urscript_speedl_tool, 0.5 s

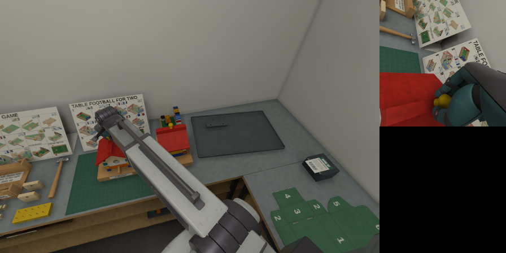R -401 674 568, 11 99 10, -85 4 52, 12, tips 14 33 122, 24 62 123, 6 59 123, -8 29 65, -18 31 57. Base. Head -36 46. Camera 912, 0 72 69, 100 0 0

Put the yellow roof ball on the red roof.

speedl(in_tool([0.000, 0.000, 0.000, 0.00, 0.00, 0.00]), a=5)
rq_move(165)
set_thumb([0.001, -0.014, 0.000])
set_index([0.000, 0.011, 0.000])
set_middle([0.000, 0.021, 0.000])
set_ring([0.000, 0.003, 0.021])
set_little([-0.001, 0.002, 0.017])
set_base([0.000, 0.000, 0.000])
set_head([0.00, 0.00])
